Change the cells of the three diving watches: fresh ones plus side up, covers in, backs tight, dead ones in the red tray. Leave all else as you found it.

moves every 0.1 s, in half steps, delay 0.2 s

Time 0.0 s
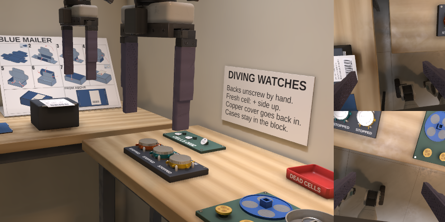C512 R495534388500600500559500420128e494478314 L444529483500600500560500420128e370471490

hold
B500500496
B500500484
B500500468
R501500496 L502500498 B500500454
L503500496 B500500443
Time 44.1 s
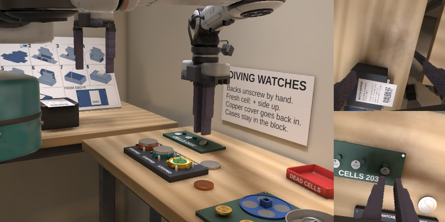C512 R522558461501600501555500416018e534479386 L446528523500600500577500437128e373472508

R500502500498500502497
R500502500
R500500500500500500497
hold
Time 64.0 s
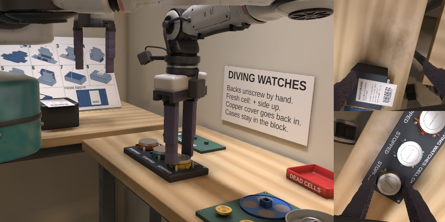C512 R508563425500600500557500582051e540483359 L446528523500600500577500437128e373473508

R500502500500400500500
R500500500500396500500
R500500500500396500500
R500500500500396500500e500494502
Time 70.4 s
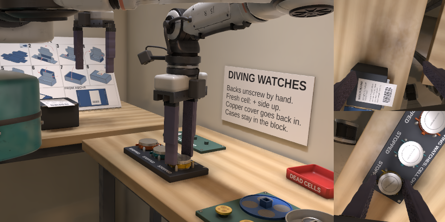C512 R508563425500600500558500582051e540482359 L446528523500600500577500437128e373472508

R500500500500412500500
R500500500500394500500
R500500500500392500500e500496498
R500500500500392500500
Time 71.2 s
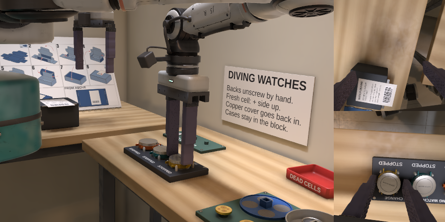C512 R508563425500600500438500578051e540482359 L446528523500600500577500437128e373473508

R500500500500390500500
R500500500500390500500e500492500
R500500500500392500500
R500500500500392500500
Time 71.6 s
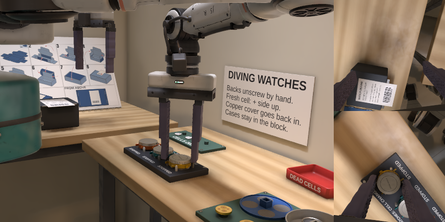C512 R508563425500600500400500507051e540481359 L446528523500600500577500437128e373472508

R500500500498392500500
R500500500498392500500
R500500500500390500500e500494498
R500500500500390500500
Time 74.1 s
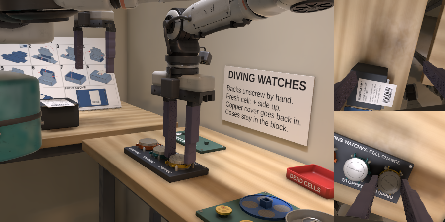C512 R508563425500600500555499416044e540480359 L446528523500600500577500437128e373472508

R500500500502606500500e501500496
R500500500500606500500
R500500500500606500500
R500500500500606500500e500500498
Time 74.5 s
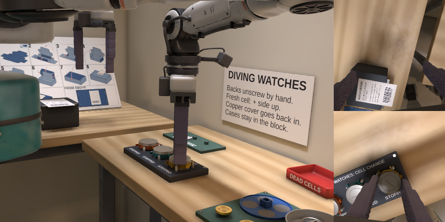C512 R508563425500600500478500402044e540481359 L446528523500600500577500437128e373472508

R500500500500606500500
R500500498500606500500
R498500498500606500500
R498500498500606500500e500496498
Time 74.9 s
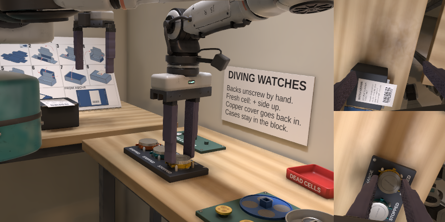C512 R508563425500600500415500448044e540482359 L446528523500600500578500437128e373472508

R498500498500604500500
R498500498500604500500
R498500498500606500500
R498500498500606500500e500498502
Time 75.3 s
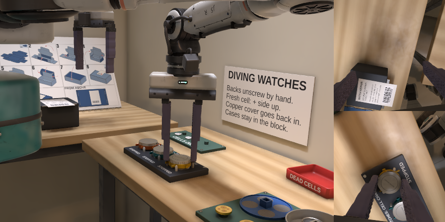C512 R508563425500600500403500525044e540482359 L446528523500600500577500437128e373472508

R496500499500606502500
R496500499500606502500
R496500499500606502500
R496500499500604502500e500498500
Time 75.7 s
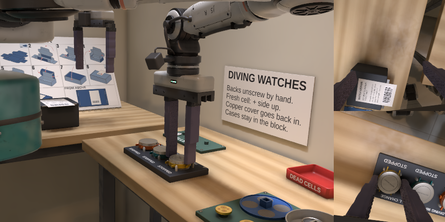C512 R508563425500600500452500588044e540482358 L446528523500600500577500437128e373472508

R496500499500606502500
R498500500500600500500
R500500500500562500500
R500500500500524500500
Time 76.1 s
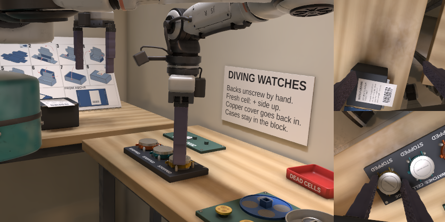C512 R508563425500600500528500596045e540482358 L446528523500600500578500437128e373472508

hold
hold
R500500500498500500510
R500500500498500500509
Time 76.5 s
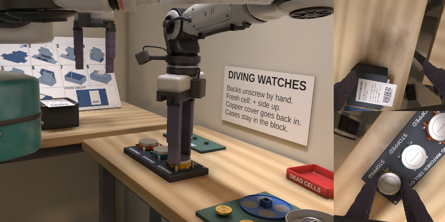C512 R508563425500600500545499589044e540483358 L446528523500600500578500437128e373472508

hold
hold
hold
hold
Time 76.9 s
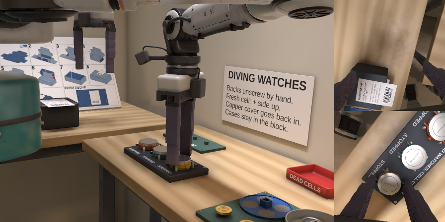C512 R508563425500600500545500589053e540483359 L446528523500600500577500437128e373472508

R498482502
R494468509
R482472531500502500500
R470484554500504500500
R468494555500504500500e491492565
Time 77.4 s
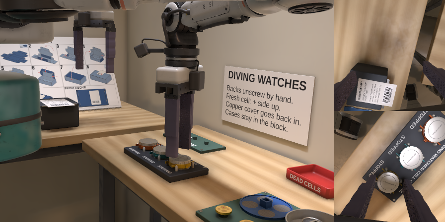C512 R506558428500600500546500589053e540481362 L446528523500600500577500437128e373472508

R472502546e488492557
R480506531502502500500
R488506520
R496506511
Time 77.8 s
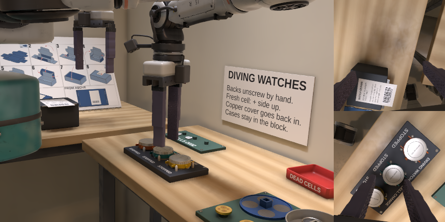C512 R500558438500600500548500588053e538479375 L446529523500600500578500437128e373473508

R499506504
hold
R500502498
hold
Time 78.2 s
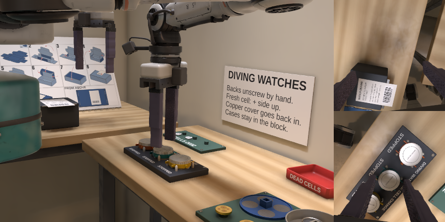C512 R499559440500600500548500588053e537480376 L446528523500600500577500437128e373473508

hold
R500506500
R500512500
R500516500
R500514500
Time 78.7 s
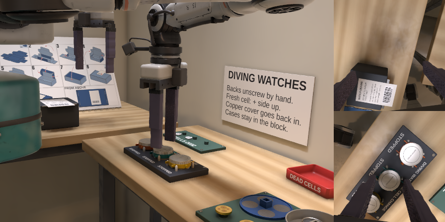C512 R499560440500600500548500588053e537481376 L446528523500600500577500437128e373473508

R500510500
R500506500
hold
hold
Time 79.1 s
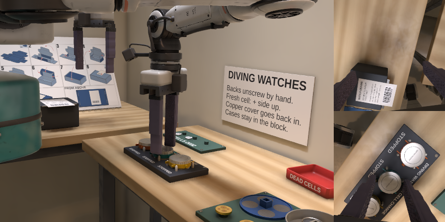C512 R499563440500600500548500588053e537482376 L446528523500600500577500437128e373473508

R500500500500500500460
R500500500500500500460
R500500500500500500460
hold
R500500500500500500460
R500500500500500500490
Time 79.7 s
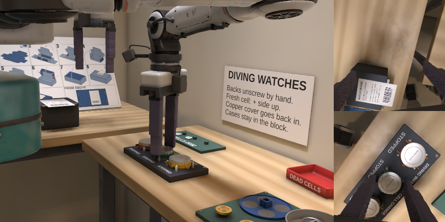C512 R499563440500600500548500588044e537482376 L446528523500600500577500437128e373473508

R500500500500500500490
R500500500500500500490
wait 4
R500500500500454500500
R500500500498408500500
R500500500498392500500
R500500500500390500500
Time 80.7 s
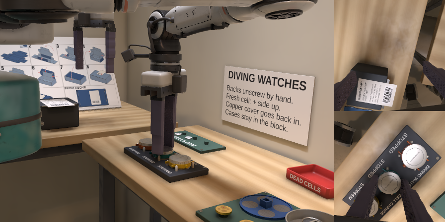C512 R499563440500600500526500597044e537482376 L446528523500600500577500437128e373473508

R500500498500392500500e500492498
R500500498500392500500
R500500498498390500500
R500500498498392500500
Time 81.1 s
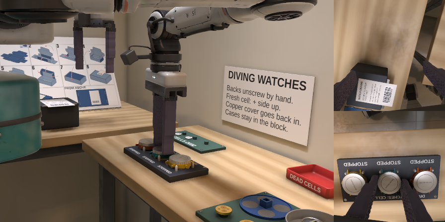C512 R499563440500600500447500585044e537482376 L446528523500600500577500437128e373472508

R500500498498392500500
R502500498500390500500
R502500498500390500500e500496498
R500502498498392500500
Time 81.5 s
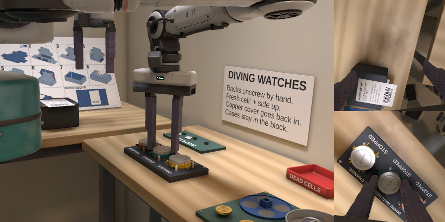C512 R499563440500600500402500518044e537482376 L446528523500600500577500437128e373472508

R500502498498392500500
R500502498498392500500
R500502498498392500500
R500502500498390500500e500494502
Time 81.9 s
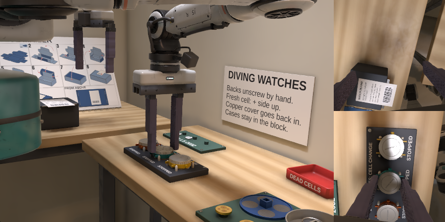C512 R499563440500600500420500439044e537482376 L446528523500600500578500437128e373472508

R500502500500390500500
R500502500500392500500
R502502500500392500500
R502502500500392500500
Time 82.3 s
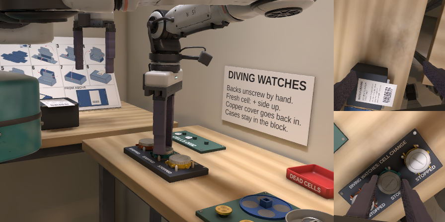C512 R499563440500600500491500400044e537482376 L446528523500600500578500437128e373473508

R502502500500392500500e500494500
R502502500500390500500
R502502500498390500500
R502502500500392500500
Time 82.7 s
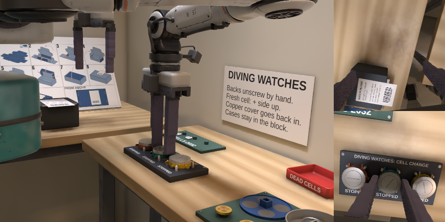C512 R499563440500600500567500426044e537481376 L446528523500600500577500437128e373472508

R500502500500392500500
R500502500500400498510
R500502500500438500507
R500502500500478500500
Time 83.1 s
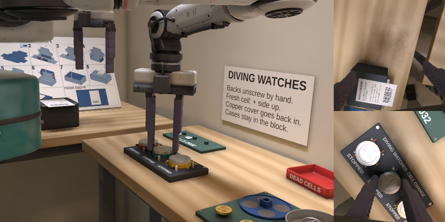C512 R499563440500600500600500499044e537482376 L446528523500600500577500437128e373472508

hold
R500498500500506500500e497492504
R500498500500542500500e500490498
R500500500500580500500
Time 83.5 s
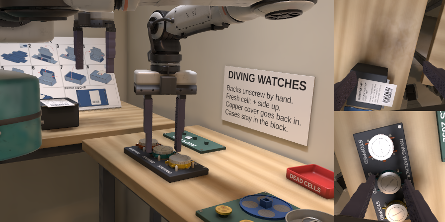C512 R499563439500600500599500517051e537481376 L446528523500600500578500437128e373473508

R500500500500598500500
R500500500500600500500
R500500500500600500500
R500500500500600500500
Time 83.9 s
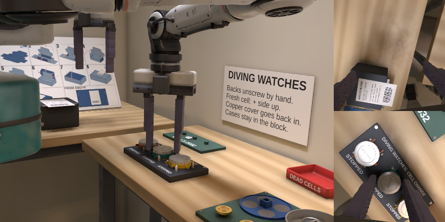C512 R499563439500600500591500459051e537482376 L446528523500600500577500437128e373473508

R502500500500600500500e500496500
R500500500500600500500
R500500502500600500500
R500500500500600500500
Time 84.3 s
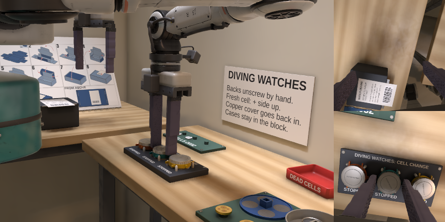C512 R500563439500600499537500407051e537481376 L446528523500600500577500437128e373472508

R500500500502600498500
R500500500500598498500e500494500
R500500500500598500500
R500500500500600500500
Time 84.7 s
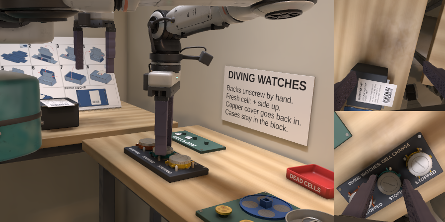C512 R499563439500600500463500407051e537482376 L446528523500600500577500437128e373473508

R500500500500600500500
R500500500502600500500
R500500500502600500500e501494496
R500500500500600500500
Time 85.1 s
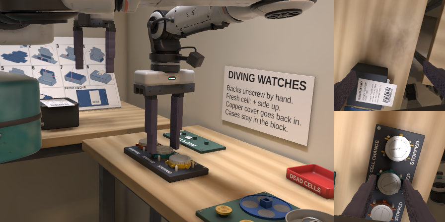C512 R499563440500600500409500458051e537482376 L446528523500600500577500437128e373473508

R500500500500600500500
R500500500500592500460
R500500500500556500460
R500500500500520500460
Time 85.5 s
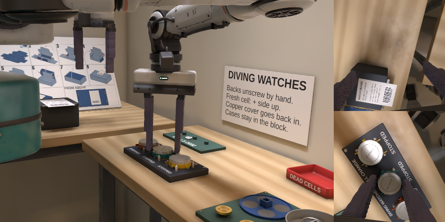C512 R499563439500600500405500532051e537482376 L446528523500600500577500437128e373473508

hold
hold
R500500500498498500490
R500500500500500500490
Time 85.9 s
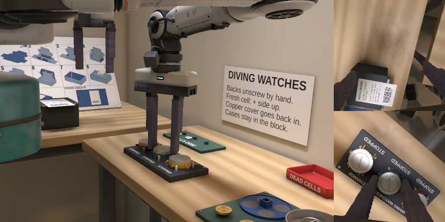C512 R499563440500600500412500548044e538482376 L446528523500600500577500437128e373473508

R500500500500500500490
hold
hold
hold
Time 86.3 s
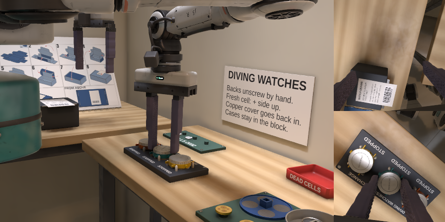C512 R499563440500600500412500547044e537482376 L446528523500600500577500437128e373473508

hold
R500500500500458500500
R500500500500416500500
R500500500500402500500e500496500
R500500498500400500500
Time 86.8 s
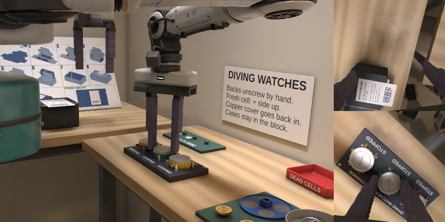C512 R499563440500600500404500527044e537482376 L446528523500600500577500437128e373473508

R500500498500400500500
R500500498500400500500
R500500498500400500500e497496504
R500500498498402500500
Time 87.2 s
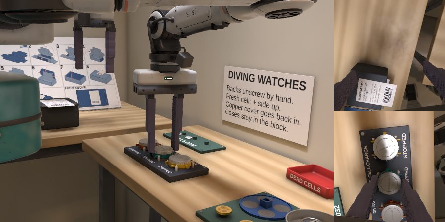C512 R499563440500600500412500453044e538482376 L446528523500600500577500437128e373473508

R500500500498402500500
R500500500500400500500
R500500498500400500500
R500500498498400500500e500494502
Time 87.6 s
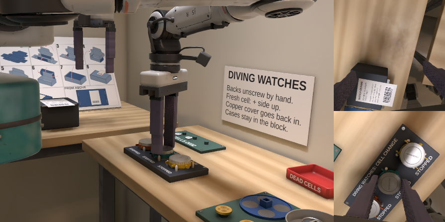C512 R499563440500600500468500405044e537482376 L446528523500600500577500437128e373473508

R500502498498400500500
R500500500500400500500
R500500500500400500500
R500502500498400500500
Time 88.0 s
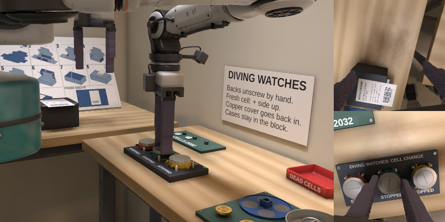C512 R499563440500600500542500409044e537482376 L446528523500600500577500437128e373473508

R500502498498400500500e500496502
R500502498500400500500
R500502498500400500500
R500502498498408500510
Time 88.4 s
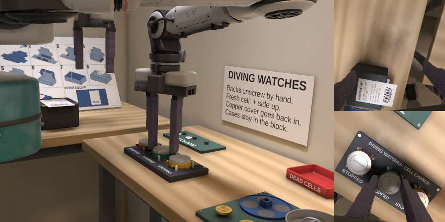C512 R499563440500600500593500463044e537481376 L446528523500600500577500437128e373472508

R500502500498444500507
R500502500500480500500
hold
R502498500500508500500
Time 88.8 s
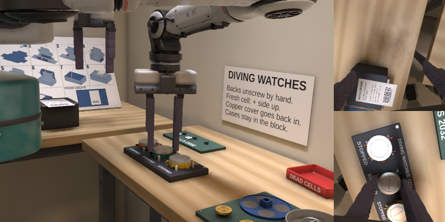C512 R499563439500600499599500516054e537482376 L446528523500600500577500437128e373473508

R500498500500544500500e500494500
R500500500500582498500
R500500500500600498500
R500500500500602500500e500500500
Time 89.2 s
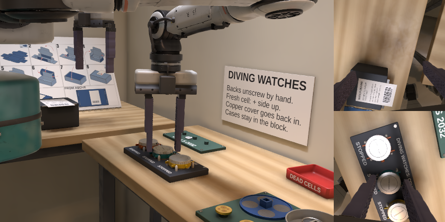C512 R499563439500600500600500494051e537481376 L446528523500600500577500437128e373472508

R500500500500602500500
R500500500500602500500
R500500500502602500500e501500496
R500500500502602500500
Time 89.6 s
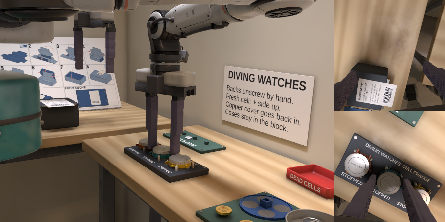C512 R499563439501600499567499426051e537482377 L446528523500600500578500437128e373472508

R500500500500602500500
R500500500500602500500e500496502
R500500500500602500500
R500500502500602500500
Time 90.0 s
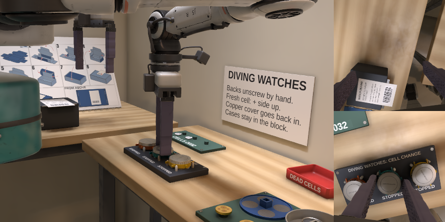C512 R499563439500600500495500400051e537482376 L446528523500600500577500437128e373472508

R500500500502602500500
R500500500502602500500
R500500500500602500500e500496500
R500500500500602500500
